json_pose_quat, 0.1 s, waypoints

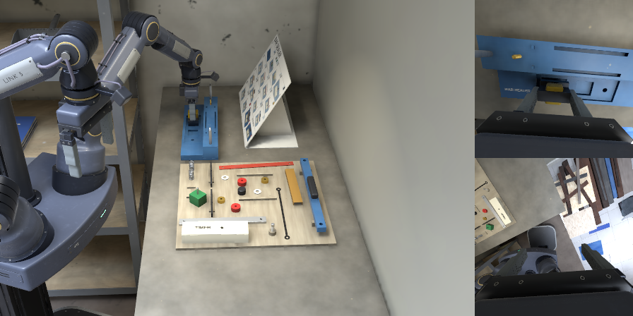R 380 -229 520, 0 0 -100, 0 -100 0, 110. L 184 719 62, 0 0 -100, 35 -94 0, 60. Base. Camera 934 -1013 1138, -26 78 -56, 95 32 0
{"right": {"position": [0.380, -0.229, 0.520], "rotation": [0.001, 1.000, 0.000, -0.001], "gripper": 0.110}, "left": {"position": [0.184, 0.719, 0.062], "rotation": [0.001, -0.984, -0.177, -0.001], "gripper": 0.060}, "base": [0.000, 0.000, 0.000]}

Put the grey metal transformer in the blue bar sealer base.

{"right": {"position": [0.380, -0.230, 0.521], "rotation": [0.000, 1.000, 0.000, 0.000]}, "left": {"position": [0.184, 0.720, 0.060], "rotation": [-0.002, -0.983, -0.182, -0.001], "gripper": 0.051}, "base": [0.001, 0.000, -0.001]}
